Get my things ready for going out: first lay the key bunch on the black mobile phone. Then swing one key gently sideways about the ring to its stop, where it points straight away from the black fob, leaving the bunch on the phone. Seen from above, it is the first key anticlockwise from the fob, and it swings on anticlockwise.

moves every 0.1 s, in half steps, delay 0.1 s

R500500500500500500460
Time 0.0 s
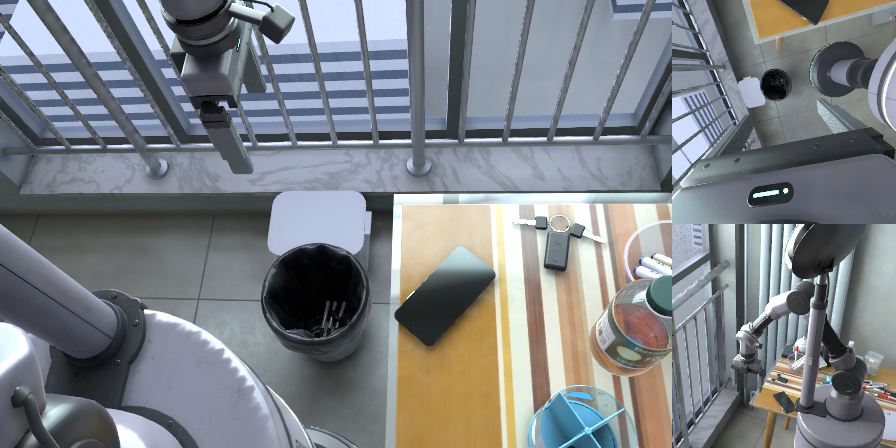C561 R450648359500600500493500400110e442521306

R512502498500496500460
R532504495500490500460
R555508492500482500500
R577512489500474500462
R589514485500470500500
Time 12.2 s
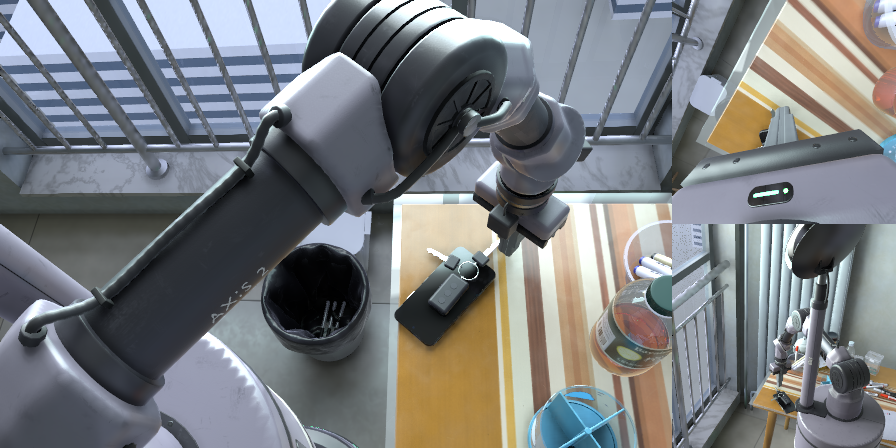C561 R531704342500600500571500429000e496572310

R500412500498500500540
R498416500498500502540
R498434500498500502540
R500456500498500502540
R500478500498500500540
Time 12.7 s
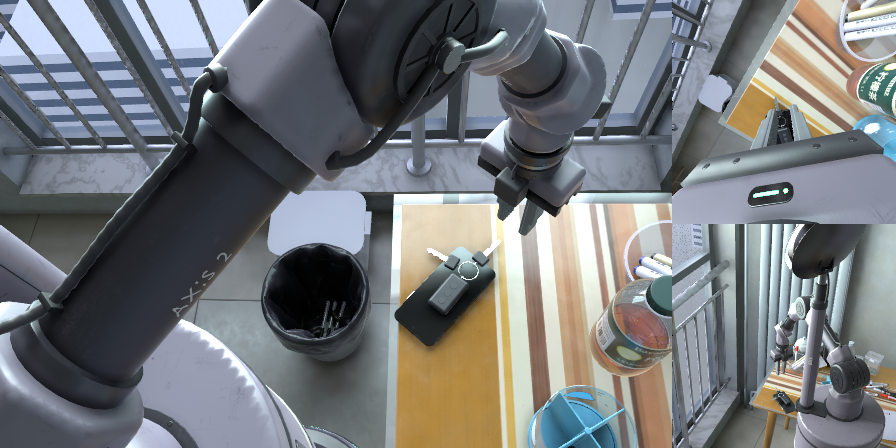C561 R531684342500600500571500429041e493556307

R500494500498500500540
R500498502500500500540
R500500502500500500529
R500500500
hold
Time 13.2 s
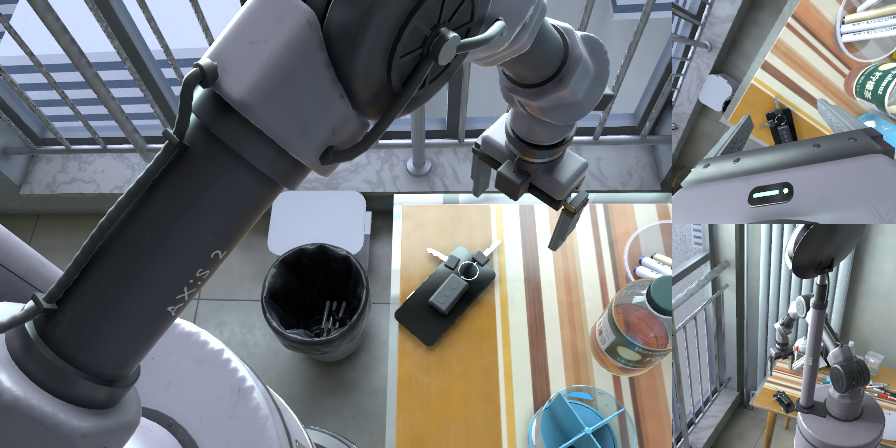C561 R531683342500600500571500429110e492555307

hold
hold
hold
hold
hold
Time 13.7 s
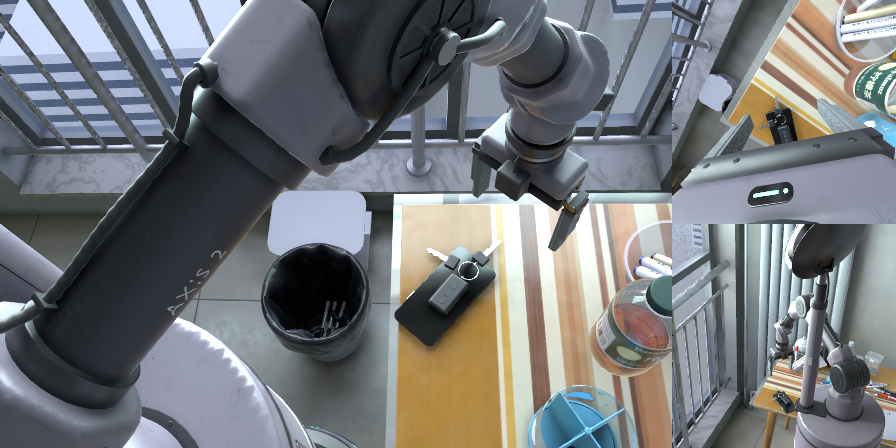C561 R531683342500600500571500429110e492555307

hold
hold
hold
hold
hold
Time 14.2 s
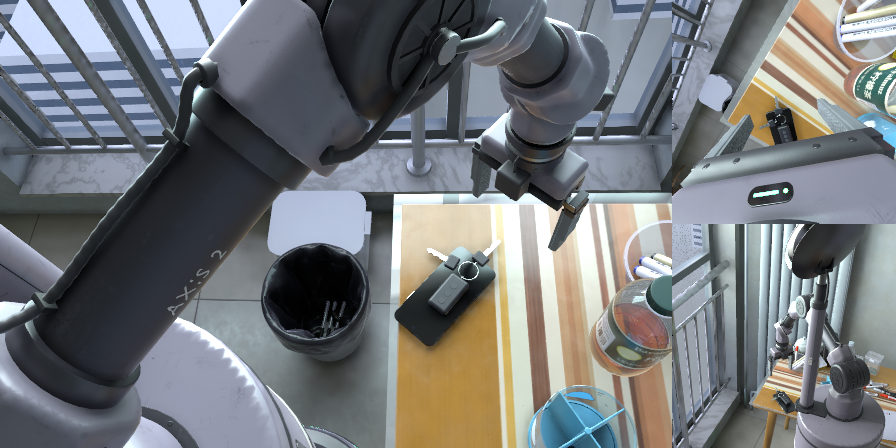C561 R531683342500600500571500429110e492555307

done
